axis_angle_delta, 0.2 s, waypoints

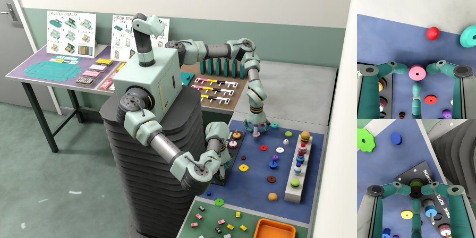R 342 -90 32, 0 0 -100, -50 87 0, 24, tips 0 -21 132, 17 9 133, -16 9 133. L 426 223 7, 0 0 -100, 77 64 0, 44, tips 0 31 133, 26 -14 133, -26 -15 133. Base. Camera 732 -1162 1262, -36 70 -62, 92 37 -11

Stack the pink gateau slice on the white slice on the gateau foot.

right position: 0.0 0.0 -0.3; gripper: 0.9; thumb: 0.0 1.3 -0.8; index: -1.9 -1.0 -1.5; middle: 1.7 -1.1 -1.4
left position: 0.1 0.0 -0.3; rotation: -0.02 -1.00 0.08 0.1; gripper: 4.4; thumb: 0.0 0.0 0.0; index: 0.0 0.0 0.0; middle: 0.0 0.0 0.0
base: 0.0 0.0 0.0
